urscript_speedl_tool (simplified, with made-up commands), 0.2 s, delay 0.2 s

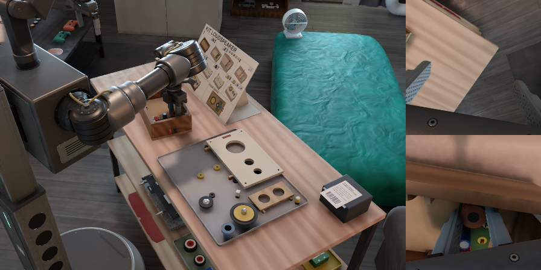R -110 1045 1396, 0 100 1, 69 0 -72, 31. L -477 787 1657, 0 100 0, -74 0 68, 110. Base. Camera 1892, 0 64 77, 100 -1 0

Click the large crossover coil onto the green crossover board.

right: speedl(in_tool([0.002, 0.001, -0.025, 0.00, 0.00, 0.00]), a=5)
right: rq_move(255)
left: speedl(in_tool([0.000, 0.000, 0.000, 0.00, 0.00, 0.00]), a=5)
left: rq_move(0)
set_base([0.000, 0.000, 0.00])
